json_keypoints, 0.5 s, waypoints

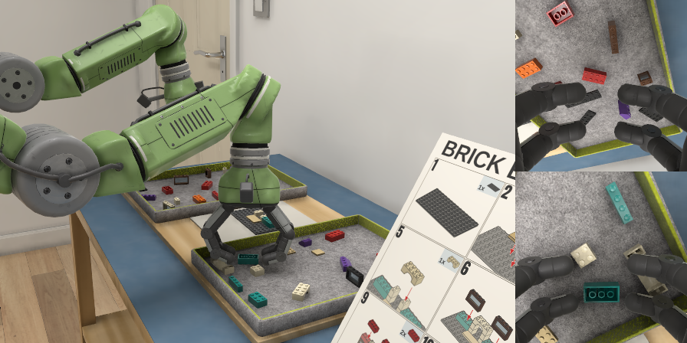R 459 -156 25, -8 -15 -98, -89 46 0, 40, tips 18 -28 131, 18 28 130, -18 28 130, -18 -28 131. L 523 230 102, 22 -10 -97, 43 90 0, 24, tips 18 20 131, 18 -20 131, -18 -20 131, -18 20 131. Base. Camera 113 -865 425, 43 85 -31, 89 -45 1
{"right": {"points": [468.9, -137.3, 142.9, 485.5, -169.6, 24.6, 432.1, -141.9, 24.9], "thumb": [18.4, -28.4, 130.8], "index": [18.4, 27.7, 130.4], "middle": [-18.4, 27.8, 130.4], "ring": [-18.4, -27.8, 130.8]}, "left": {"points": [497.6, 241.8, 218.2, 532.8, 249.4, 101.7, 514.2, 210.0, 101.7], "thumb": [18.3, 20.0, 130.8], "index": [18.4, -19.7, 130.8], "middle": [-18.4, -20.3, 131.0], "ring": [-18.4, 19.7, 130.7]}, "base": [0.0, 0.0, 0.000]}

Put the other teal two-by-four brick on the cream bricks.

{"right": {"points": [469.0, -137.4, 143.0, 478.7, -166.0, 24.8, 439.2, -145.6, 25.0], "thumb": [18.4, -21.5, 130.8], "index": [18.4, 18.4, 130.3], "middle": [-18.4, 18.5, 130.4], "ring": [-18.4, -18.4, 130.7]}, "left": {"points": [497.7, 241.9, 218.1, 532.9, 249.4, 101.6, 514.3, 210.1, 101.5], "thumb": [18.3, 20.5, 130.8], "index": [18.4, -19.7, 130.7], "middle": [-18.4, -20.4, 130.9], "ring": [-18.4, 19.6, 130.6]}, "base": [-0.2, 0.1, 0.000]}
